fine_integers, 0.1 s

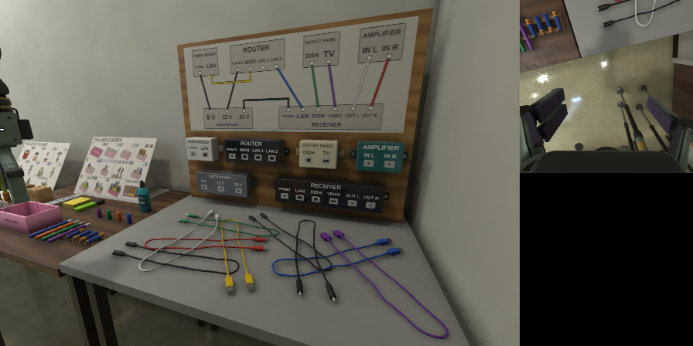R 492 338 990, 0 0 -100, 0 -100 0, 120. Base. Camera 410 -267 1130, 80 54 -25, 56 -83 -2
49167,33810,99030,31404,3,34,11994,0,0,0

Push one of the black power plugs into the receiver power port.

49305,33759,98949,31412,-3,-8,11997,3703,-2148,425
